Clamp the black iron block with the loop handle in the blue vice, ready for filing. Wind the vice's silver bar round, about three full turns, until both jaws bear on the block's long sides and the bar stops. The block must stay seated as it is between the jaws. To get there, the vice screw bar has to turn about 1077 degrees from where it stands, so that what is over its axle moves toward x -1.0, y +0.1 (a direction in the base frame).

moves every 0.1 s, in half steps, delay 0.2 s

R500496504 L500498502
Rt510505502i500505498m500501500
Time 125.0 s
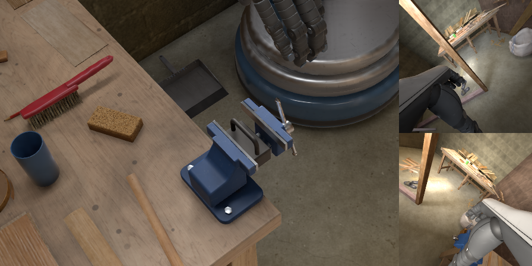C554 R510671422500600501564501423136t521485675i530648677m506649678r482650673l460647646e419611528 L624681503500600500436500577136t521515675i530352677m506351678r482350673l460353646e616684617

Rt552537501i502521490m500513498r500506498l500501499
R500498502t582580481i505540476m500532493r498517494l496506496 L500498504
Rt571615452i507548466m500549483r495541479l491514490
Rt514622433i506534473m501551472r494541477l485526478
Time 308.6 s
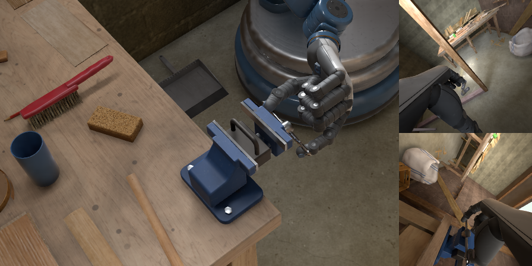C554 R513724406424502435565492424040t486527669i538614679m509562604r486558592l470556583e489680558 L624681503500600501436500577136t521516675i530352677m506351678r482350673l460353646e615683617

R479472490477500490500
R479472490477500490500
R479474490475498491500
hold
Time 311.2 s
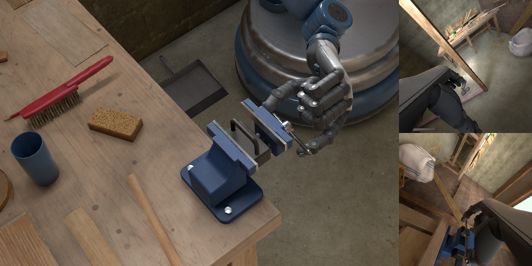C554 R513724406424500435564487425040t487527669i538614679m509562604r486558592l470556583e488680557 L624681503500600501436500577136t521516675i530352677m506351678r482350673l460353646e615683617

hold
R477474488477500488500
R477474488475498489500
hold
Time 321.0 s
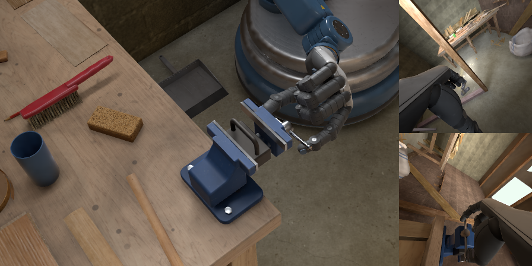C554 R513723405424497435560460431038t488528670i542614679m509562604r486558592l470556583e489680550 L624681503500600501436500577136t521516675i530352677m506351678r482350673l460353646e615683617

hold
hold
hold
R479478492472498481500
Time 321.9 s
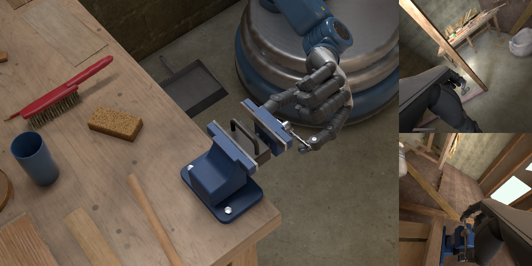C554 R513723405424497435560458432038t489528670i543613679m509562604r486558592l470556583e489680549 L624681503500600501436500577136t521516675i530352677m506351678r482350673l460353646e615683617

hold
R479480492472500481500
hold
hold
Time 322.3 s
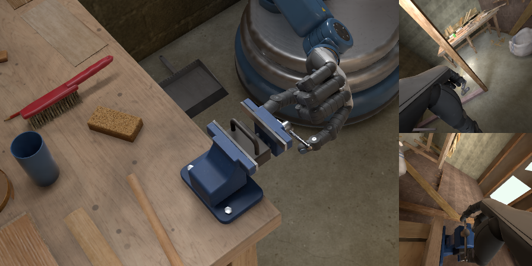C554 R513723405424496435560457432038t489528670i543614679m509562604r486558592l470556583e489680549 L624681503500600501436500577136t521516675i530352677m506351678r482350673l460353646e615683617

hold
R479480492472498481500
hold
hold
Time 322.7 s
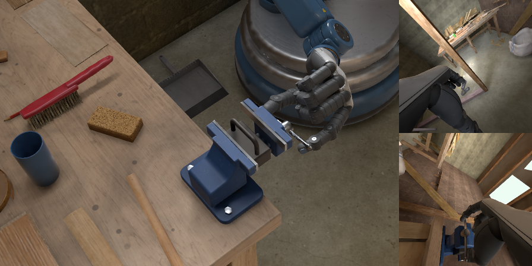C554 R513723405424496435559456433038t489528670i543614679m509562604r486558592l470556583e490680548 L624681503500600501436500577136t521516675i530352677m506351678r482350673l460353646e615683617

R479478492472500481500
hold
hold
R479480494
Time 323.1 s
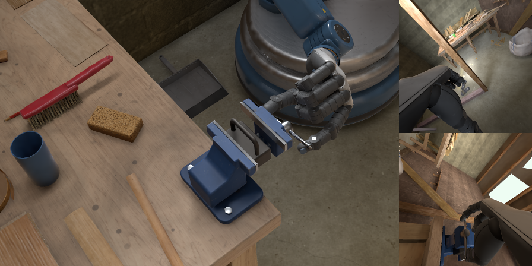C554 R513723405424496435559454433038t489528670i543613679m509562604r486558592l470556583e490680548 L624681503500600501436500577136t521516675i530352677m506351678r482350673l460353646e615683617

R479480494472498481500
hold
hold
R479480492472500483500
hold
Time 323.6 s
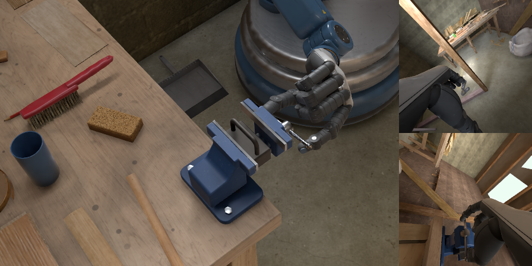C554 R513723406424496435559453434038t489529670i544614679m509562604r486558592l470556583e490680548 L624681503500600501436500577136t521516675i530352677m506351678r482350673l460353646e615683617

hold
R479480494474498481500
hold
R479480492472498481500
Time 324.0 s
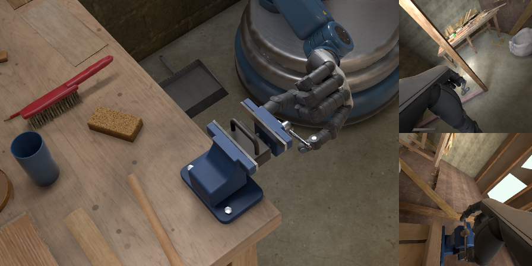C554 R513723405424495436558453434038t489529670i543614679m509562604r486558592l470556583e490680547 L624681503500600501436500577136t521516675i530352677m506351678r482350673l460353646e615683617

hold
R481480494
hold
hold
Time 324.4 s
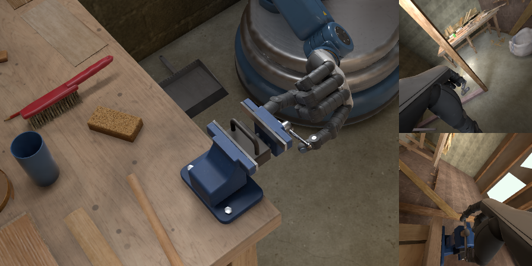C554 R513723405424496435558451435038t489529670i544614679m509562604r486558592l470556583e490680547 L624681503500600501436500577136t521516675i530352677m506351678r482350673l460353646e615683617

R481480494472500481500
hold
hold
R481480494
R481480494474498481500
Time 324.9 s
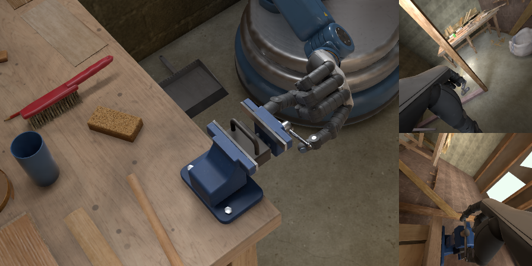C554 R513723405423495436558451435038t489529670i544614679m509562604r486558592l470556583e491680547 L624681503500600501436500577136t521516675i530352677m506351678r482350673l460353646e615683617

hold
R481480494472498481500
hold
hold
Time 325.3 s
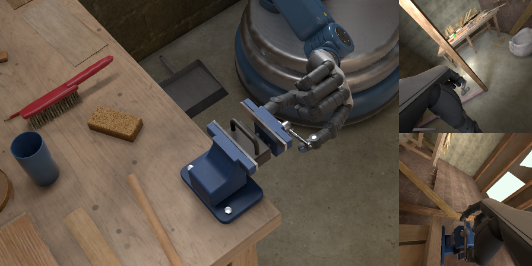C554 R513723405424496436557450435038t489529670i544614679m509562604r486558592l470556583e491680547 L624681503500600501436500577136t521516675i530352677m506351678r482350673l460353646e615683617

R483480494
hold
R483480494472498481500
hold
hold
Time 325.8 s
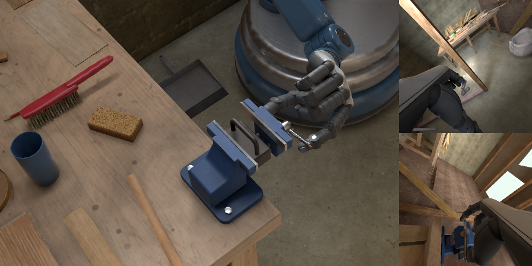C554 R513723405424495436557449436038t489528670i543613679m509562604r486558592l470556583e491680546 L624681503500600501436500577136t521516675i530352677m506351678r482350673l460353646e615683617

hold
hold
R483480496472498481500
hold
hold
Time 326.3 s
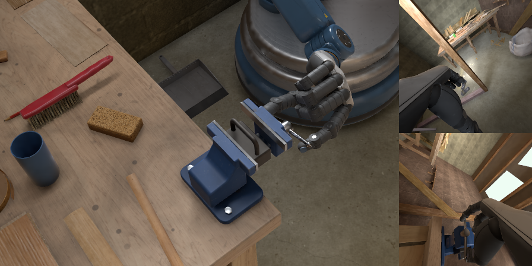C554 R513723405424495436557448436038t489528670i543613679m509562604r486558592l470556583e491680546 L624681503500600501436500577136t521516675i530352677m506351678r482350673l460353646e615683617

R483480496474500481500
R483480496472498481500
R483480496472498481500
hold
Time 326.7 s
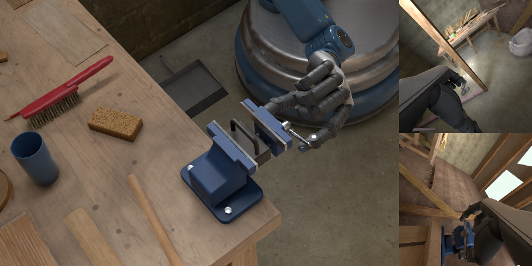C554 R513723405423495436556447436038t489528670i543613679m509562604r486558592l470556583e491680546 L624681503500600501436500577136t521516675i530352677m506351678r482350673l460353646e615683617

hold
R483480496472498481500
hold
hold
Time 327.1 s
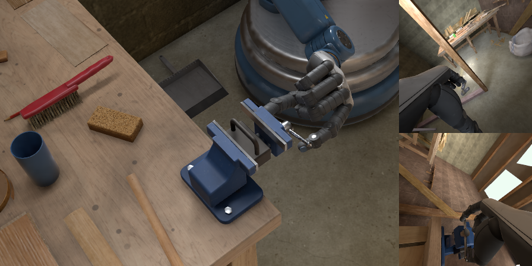C554 R513723405423495436556447437038t489528670i544613679m509562604r486558592l470556583e491680546 L624681503500600501436500577136t521516675i530352677m506351678r482350673l460353646e615683617

R483480496472500481500
hold
R483480496472498481500
hold
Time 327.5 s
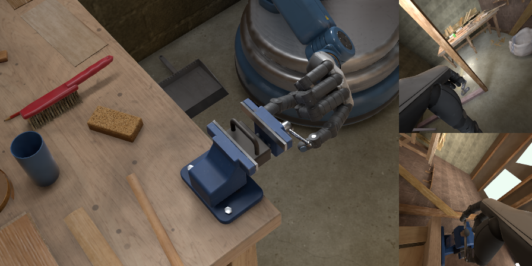C554 R513723405423495436556445437038t489528670i544613679m509562604r486558592l470556583e492680545 L624681503500600501436500577136t521516675i530352677m506351678r482350673l460353646e615683617

hold
R481480496472498479500
hold
hold
R483482496
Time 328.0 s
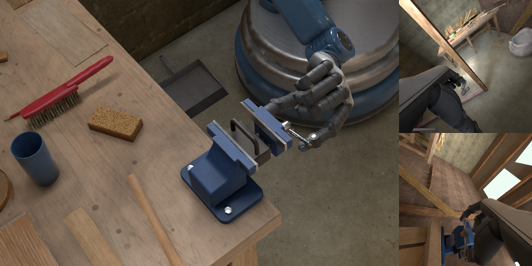C554 R513723405423495436555444438038t489528670i544613679m509562604r486558592l470556583e492680545 L624681503500600501436500577136t521516675i530352677m506351678r482350673l460353646e615683617

R483482496472500481500
hold
R483482496472498481500
hold
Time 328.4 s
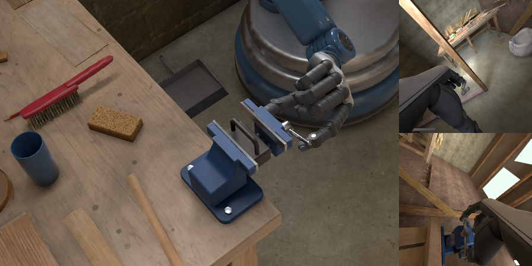C554 R513723405423495436555443439038t489528670i544613679m509562604r486558592l470556583e492680545 L624681503500600501436500577136t521516675i530352677m506351678r482350673l460353646e615683617

hold
R481482496472500481500
hold
R483482496472498481500
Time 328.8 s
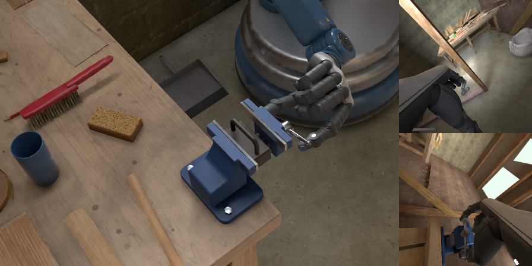C554 R513723405423495436555443439038t489529670i544613679m509562604r486558592l470556583e493680544 L624681503500600501436500577136t521516675i530352677m506351678r482350673l460353646e615683617

hold
hold
R481482496472498481500
hold
R481482496472500481500
